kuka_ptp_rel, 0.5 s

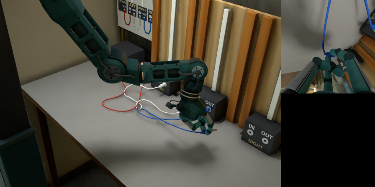R joints 41 25 69 -15 -105 -23, 433 -339 906, 35 -29 -89, 88 -23 42, 22, tips 0 30 106, 13 7 154, -12 7 153. Torso joints 814. Base. Camera -311 -823 1638, 56 61 -56, 74 -67 1

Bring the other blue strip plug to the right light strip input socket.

PTP_REL {A1 3.23, A2 9.22, A3 -22.20, A4 -7.14, A5 27.36, A6 -13.62}
GRIP(7.2)
